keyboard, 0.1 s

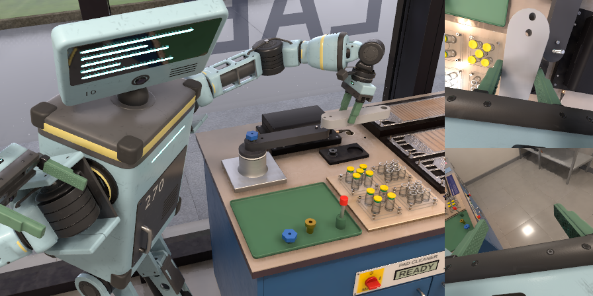R -275 411 523, 88 42 -22, -23 -4 -97, 110. L 359 648 1212, -27 96 -7, -23 0 97, 51. Base. Camera 860, -3 52 85, 100 5 0

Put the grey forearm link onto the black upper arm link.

L> x10
